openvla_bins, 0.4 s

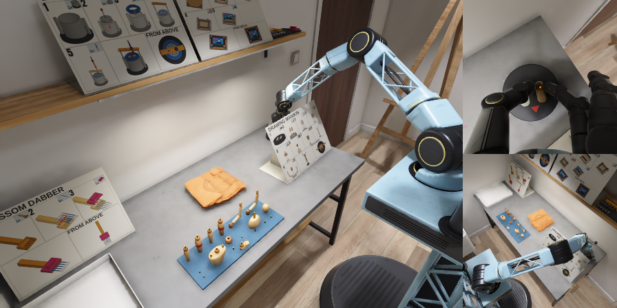R 296 -158 1660, 5 47 88, 99 -15 2, 16, tips 0 -22 176, 30 99 175, 0 18 178, -30 95 176. Base. Camera 880, -6 -82 -57

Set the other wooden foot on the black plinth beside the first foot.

127 122 124 128 128 128 36 128 129 128 128 141 121 128 128 128 128 142 120 128 128 128
